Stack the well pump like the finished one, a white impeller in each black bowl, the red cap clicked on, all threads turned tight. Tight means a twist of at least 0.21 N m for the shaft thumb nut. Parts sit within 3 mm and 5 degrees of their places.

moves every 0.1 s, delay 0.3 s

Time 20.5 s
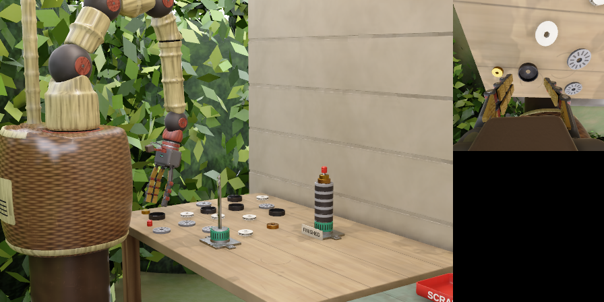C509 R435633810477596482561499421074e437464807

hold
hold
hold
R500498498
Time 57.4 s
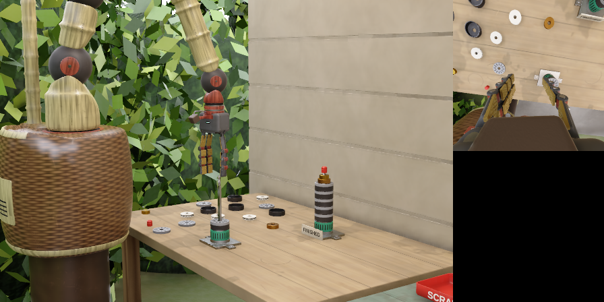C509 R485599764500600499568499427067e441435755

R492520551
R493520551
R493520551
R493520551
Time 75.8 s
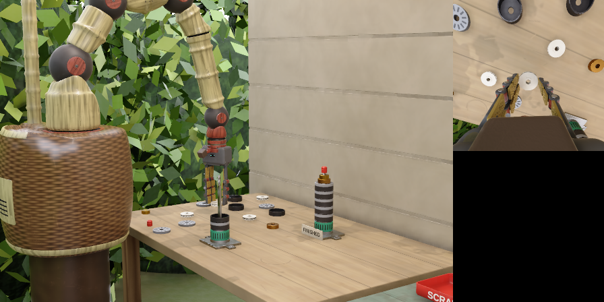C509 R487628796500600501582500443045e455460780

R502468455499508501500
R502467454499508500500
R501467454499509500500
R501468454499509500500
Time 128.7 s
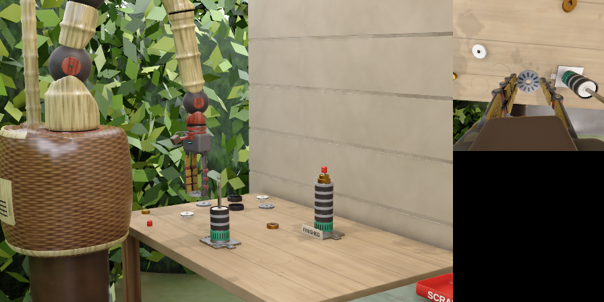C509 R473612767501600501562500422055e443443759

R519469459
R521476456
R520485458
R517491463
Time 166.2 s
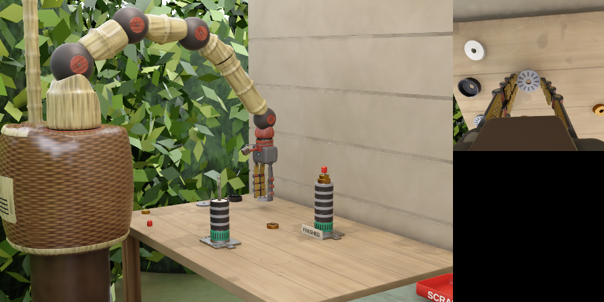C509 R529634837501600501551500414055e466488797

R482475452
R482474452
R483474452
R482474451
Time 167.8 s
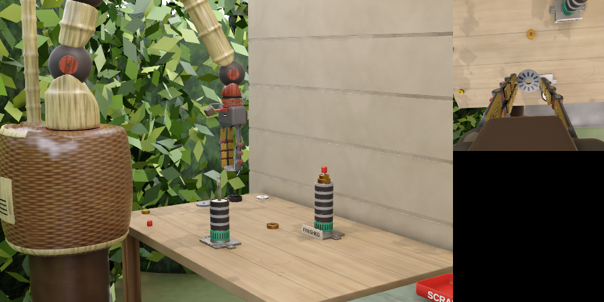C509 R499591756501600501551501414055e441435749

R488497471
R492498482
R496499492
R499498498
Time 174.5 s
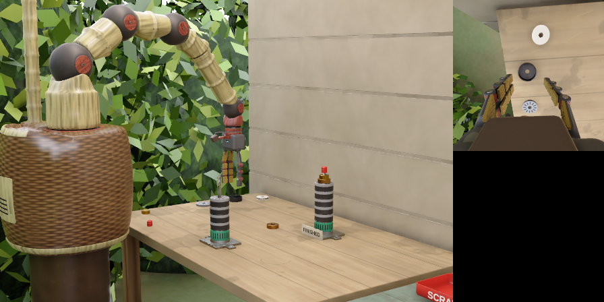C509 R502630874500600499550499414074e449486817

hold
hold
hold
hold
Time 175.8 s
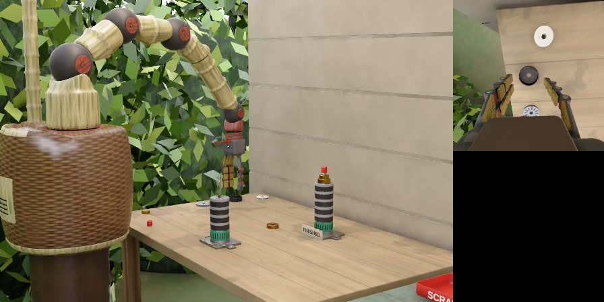C509 R502633874500600500550500414074e450491818

R500504498500499500500
R501511498500498500500
R501517498500498500500
R501517499501498500500
R500513499
R499507498
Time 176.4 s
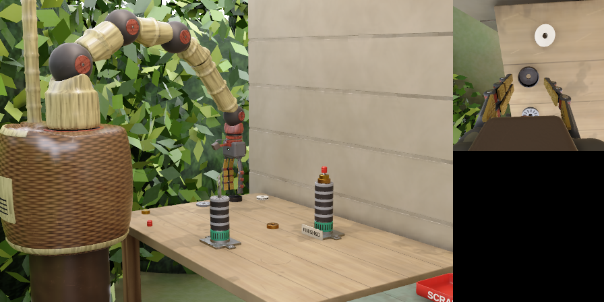C509 R503637874500600500552500415074e450493818

R499501498500500499500
hold
hold
R500498499500500500480
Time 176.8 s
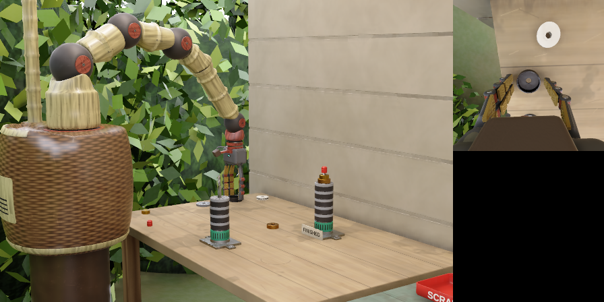C509 R503643874500600500553500415074e451499819

hold
hold
hold
hold
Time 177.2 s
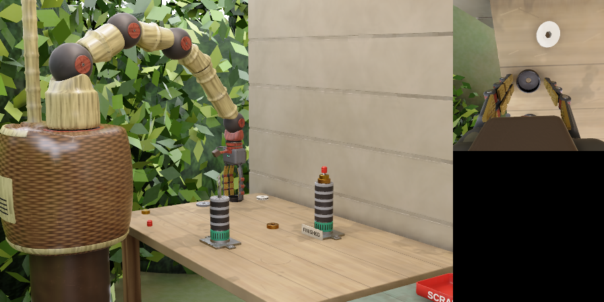C509 R503643874500600500553500415074e451499819

hold
hold
hold
hold
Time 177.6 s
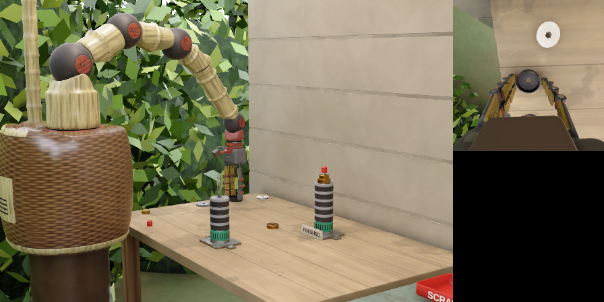C509 R503643874500600500553500415059e451499819

R499498499500500500496
hold
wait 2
R500498498
hold
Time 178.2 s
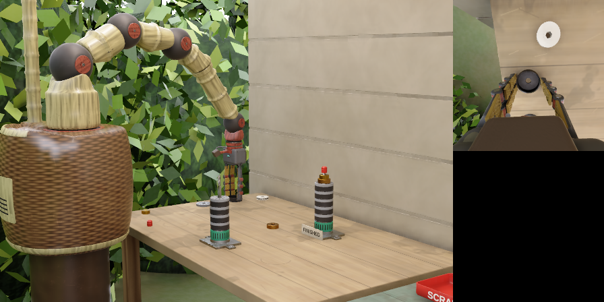C509 R503643874500600500553500415056e451499819

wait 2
R499490497
R499482492
R498472480
R496468466
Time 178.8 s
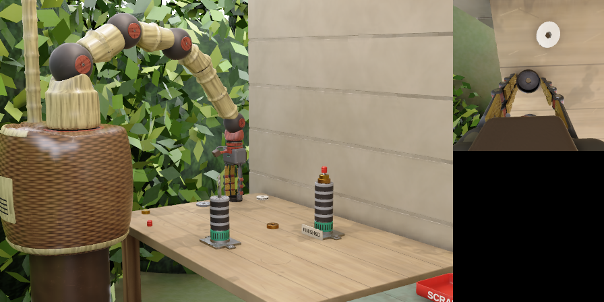C509 R503643874500600500553500415056e451499819

R496469456
R496474450500500501500
R496478448
R496479448
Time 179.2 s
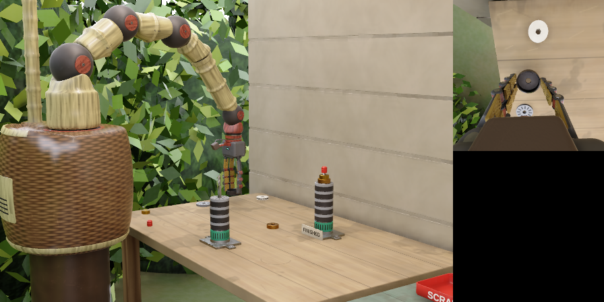C509 R502633866501600500553500415056e450486814

R495480448
R495480448
R495480448
R495480447
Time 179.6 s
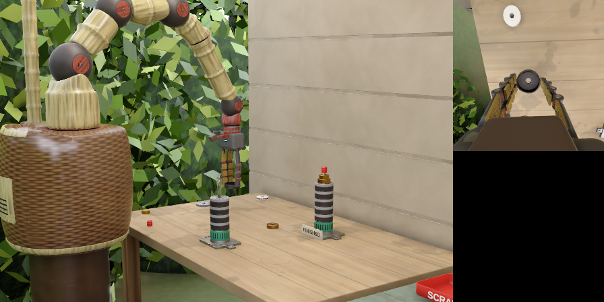C509 R500623845500600501553501415056e450471803

R496480447
R496480447
R496480448
R496481448
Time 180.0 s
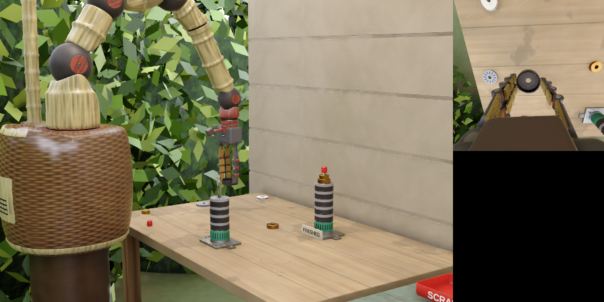C509 R498615823500600501553501415056e449458790

R496481448
R496480447
R495480447
R495480448
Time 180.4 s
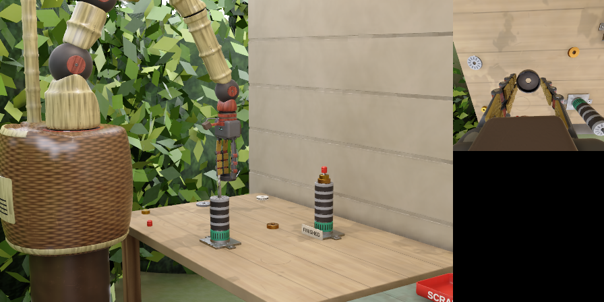C509 R496607801500600501553501415056e447448776

R496480448
R496480448
R496481448
R496482448
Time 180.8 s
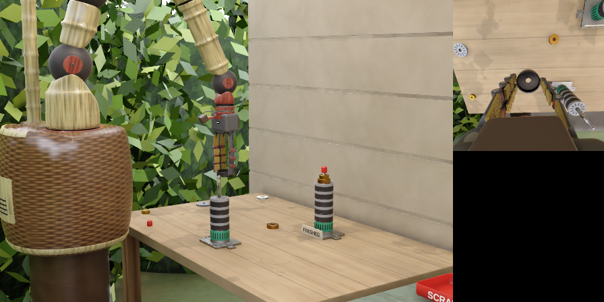C509 R494599779500600501553501415056e443440762

R495483447
R495485448
R496488452
R496492458
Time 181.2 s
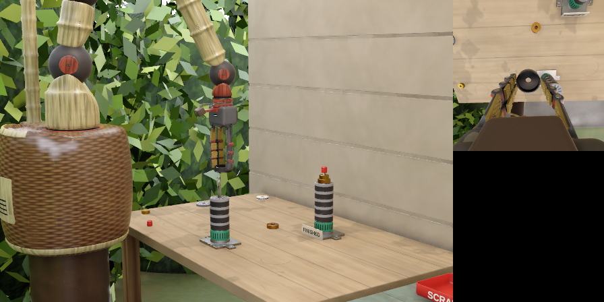C509 R492592757500600501554501416056e438433749

R497495470
R498497481
R499498492
R499498498
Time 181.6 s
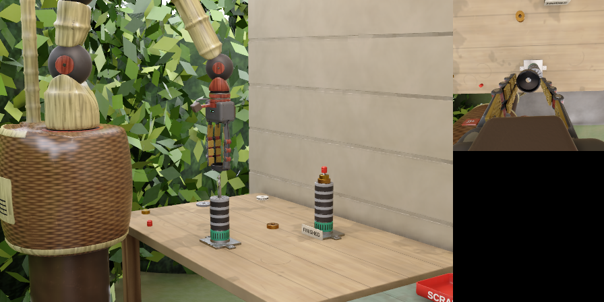C509 R490587736500600501554501416056e434430739

hold
hold
hold
hold
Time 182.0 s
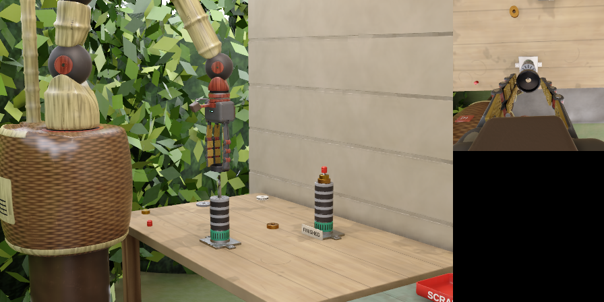C509 R490587731500600500553500415056e433429737

R498499501
hold
hold
hold
R498503500
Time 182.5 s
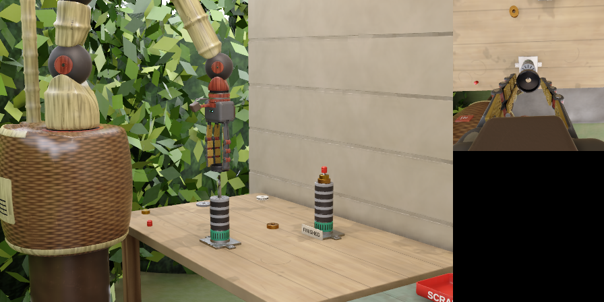C509 R490587731500600500553500415056e433429737

R497508500
R497512500
R498514500
R498517500
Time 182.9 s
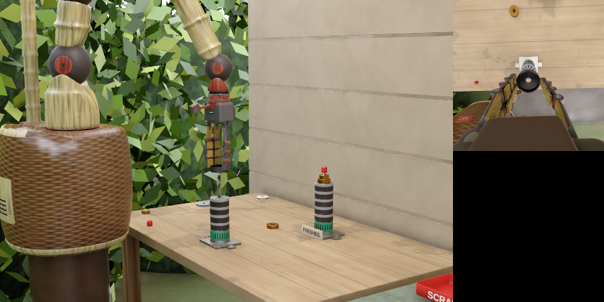C509 R489588731500600500553500415056e434430737

R498518500
R499516500
R498514501
R498516501
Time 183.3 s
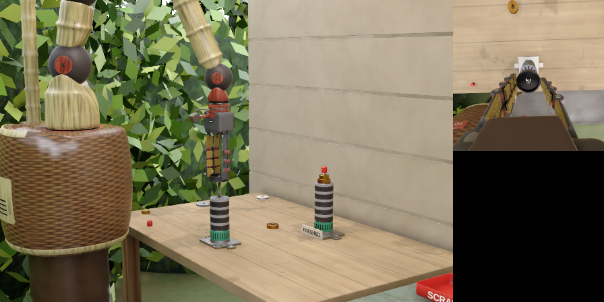C509 R489595731500600500553500415056e438434736

R498519500
R499515500
R499509500500500499511
R498503500
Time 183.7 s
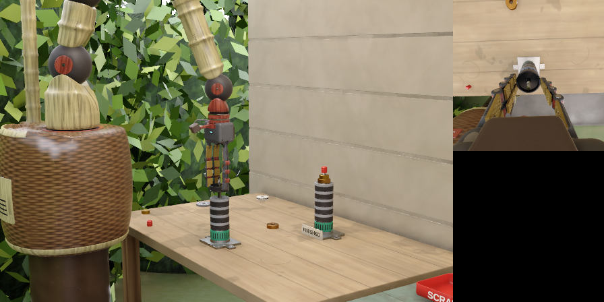C509 R489603731500600500553500415056e443439736

hold
hold
hold
R499499501
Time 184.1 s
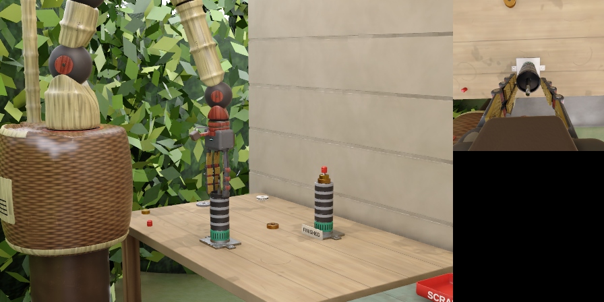C509 R489607731500600500553500415058e446443735

hold
hold
hold
R498490500
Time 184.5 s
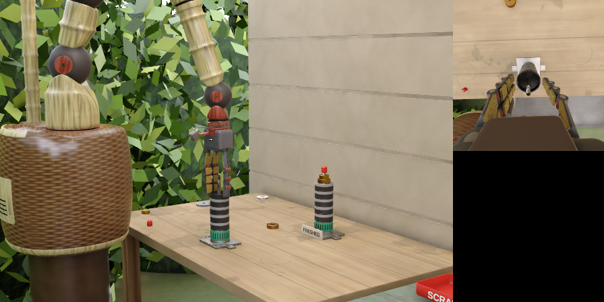C509 R489607731500600500553500415067e446443735

R499480500
R500466502
R500458506
R503463515
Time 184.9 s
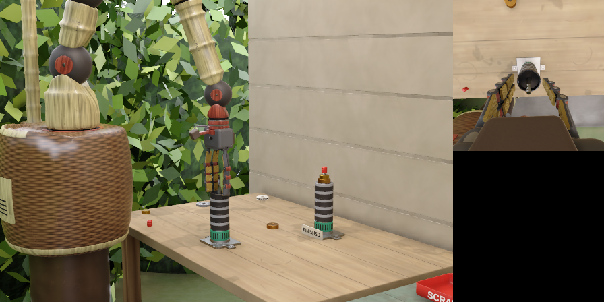C509 R489605731500600500553500415067e446442736

R506476526
R510492539
R512505548
R512511552
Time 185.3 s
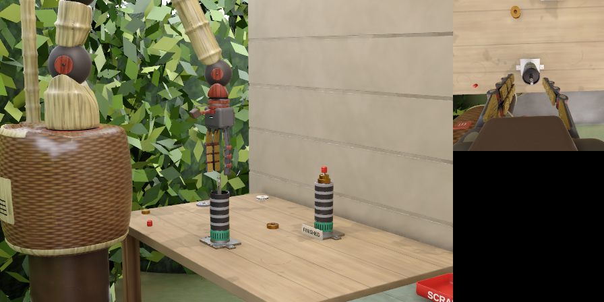C509 R490590736501600500553499415067e436432738

R512512552
R512512551
R511512551
R512512551
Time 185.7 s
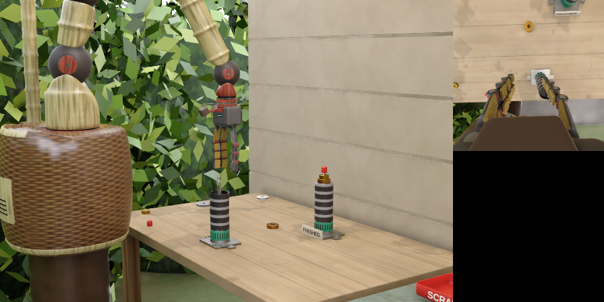C509 R496593756500600499553499415067e440434748

R513512551
R513512551
R513513551501500500496
R513513551
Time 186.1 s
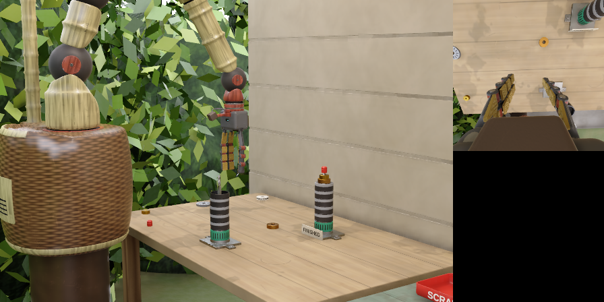C509 R502599778500600499553499415067e446441761

R513512551
R513512551
R513512551
R513512551
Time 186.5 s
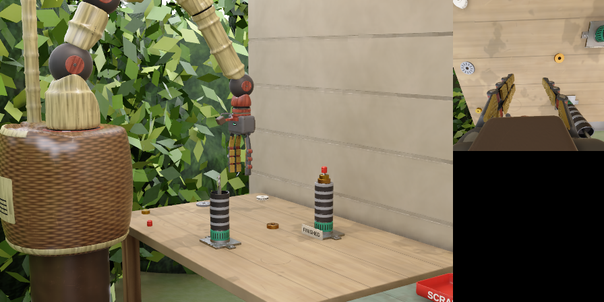C509 R508605800500600499553499415065e451450774

R513513550
R513513550
R513512550
R514512550
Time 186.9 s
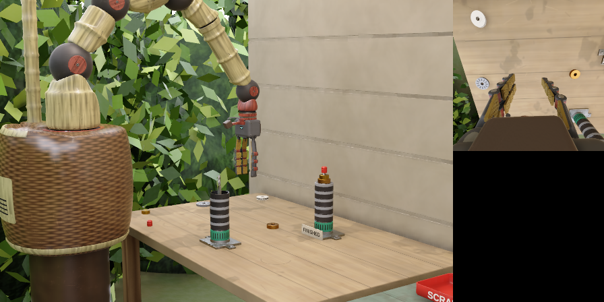C509 R514610823499600499553499415063e455460786

R514512550
R513512550
R513512550
R513515549
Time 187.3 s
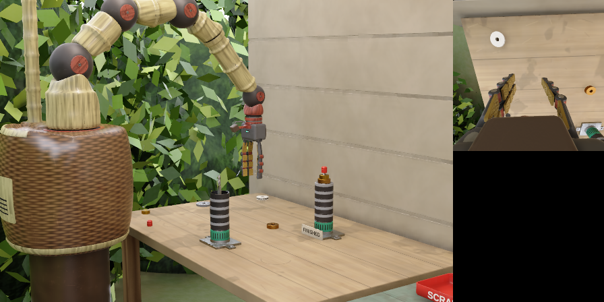C509 R520616845499600499553499415063e458473799

R513518546
R511522539
R509524530
R504521516
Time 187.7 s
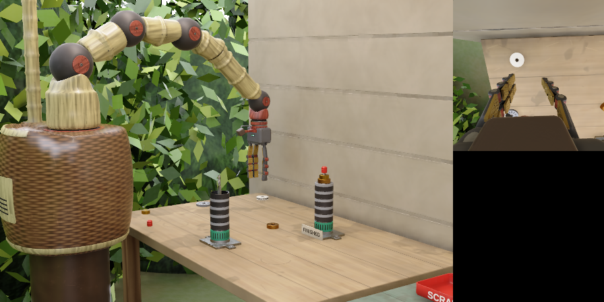C509 R526623867499600499553499415063e459491810

R501514504
R500505498
hold
hold
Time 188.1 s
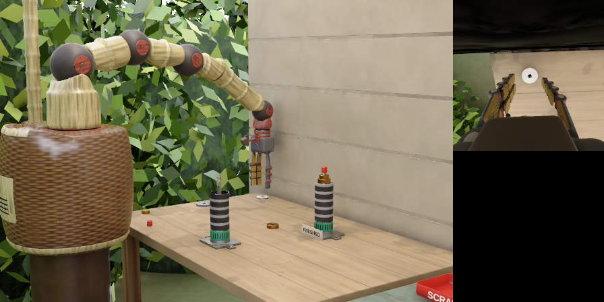C509 R529633879499600499553499415063e460513816

hold
hold
hold
hold
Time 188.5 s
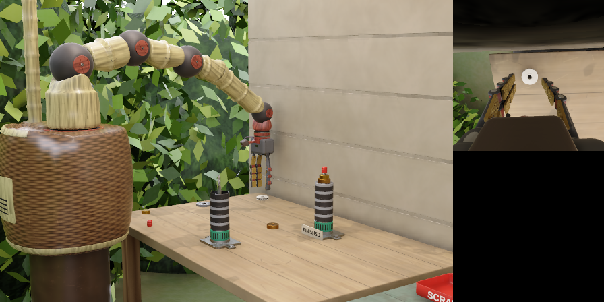C509 R530634879500600500553500415063e460514816

R499497496
hold
hold
R499498498
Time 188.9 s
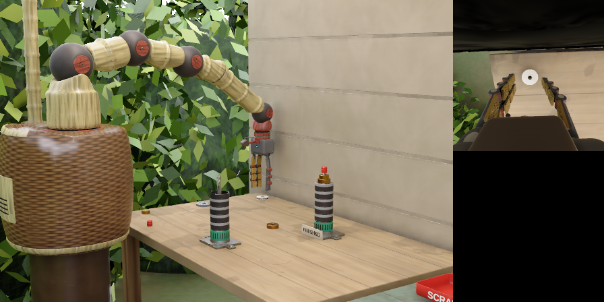C509 R530634879500600500553500415063e460514816

hold
hold
hold
hold
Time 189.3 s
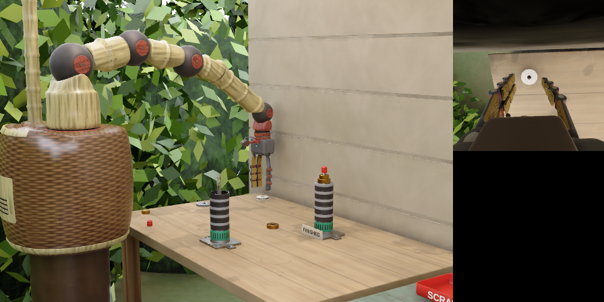C509 R530634878500600500553500415063e460514816

hold
R499503497500496500500
R499510497500491500500
R499516496500489500500
R499516497501489500500
R500511498501493500500
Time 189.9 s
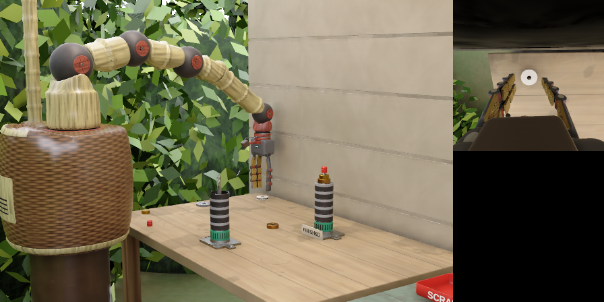C509 R530636878500600500557500418063e460515816

R499506498
hold
hold
hold
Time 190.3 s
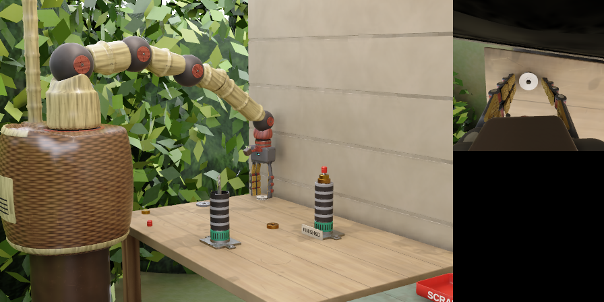C509 R530642878499600500567500425063e461522816

R498498497500500499479
hold
hold
hold
